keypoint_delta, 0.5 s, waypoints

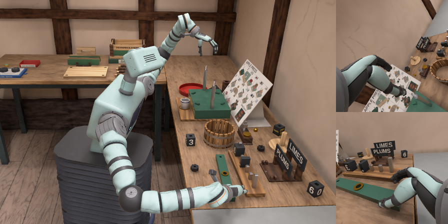R 282 865 993, -1 62 79, 100 0 1, 60, tips 13 3 105, 18 76 105, 4 76 105. L 224 498 1616, 24 96 -10, -90 26 35, 63, tips 13 -2 105, 11 -77 105, 2 -77 105. Base. Camera 1689, 1 47 88, 100 -3 0

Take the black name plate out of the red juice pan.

R498526500498500501507500499t500499500i500500500m500499500 L500499499499501502499501502t500500500i499499500m501501500 B500500499
